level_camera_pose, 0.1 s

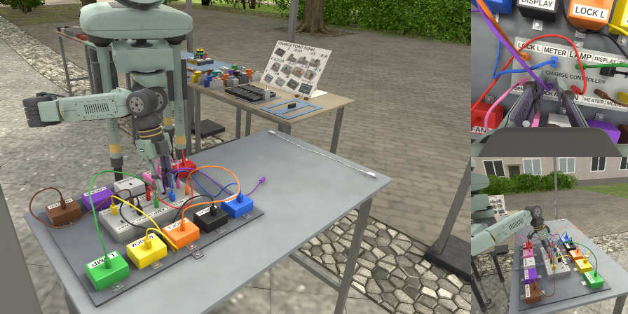R -191 550 868, 21 96 -17, -62 0 -78, 22. Base. Camera 628, 2 46 89, 100 -3 0
R452637467521596483438500422022 B500500500

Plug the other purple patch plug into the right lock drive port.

R450631469520597484438500422022
